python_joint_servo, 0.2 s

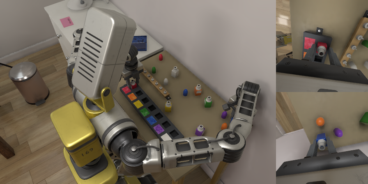R joints 92 32 -98 62 -86 85 -147, 572 -240 39, 0 0 -100, 7 100 0, 29. L joints 80 66 -81 135 87 -93 -23, 310 226 50, 0 0 -100, 100 -2 0, 43. Torso joints 355. Base. Camera -85 -517 962, 32 56 -76, 83 -55 -6
right.servo_j([1.600, 0.563, -1.707, 1.084, -1.494, 1.477, -2.559])
right.gripper.move(0.029)
left.servo_j([1.389, 1.156, -1.413, 2.358, 1.515, -1.617, -0.395])
left.gripper.move(0.043)
torso.move(0.355)
base.move(0.000, 0.000, 0.000)

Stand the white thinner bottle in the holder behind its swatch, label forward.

right.servo_j([1.653, 0.576, -1.695, 1.134, -1.476, 1.530, -2.243])
right.gripper.move(0.024)
left.servo_j([1.466, 1.119, -1.349, 2.308, 1.627, -1.698, -0.376])
